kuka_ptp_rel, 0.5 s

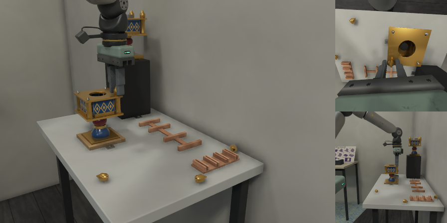R joints 4 29 25 92 -13 62 -163, 562 131 156, 0 0 -100, -13 99 0, 24. Torso joints 499. Base. Camera 230 -583 357, 55 77 -32, 82 -57 1

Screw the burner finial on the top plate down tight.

PTP_REL {A1 0.01, A2 0.05, A3 0.01, A4 -0.06, A5 -0.06, A6 0.06, A7 -0.53}
GRIP(3.2)
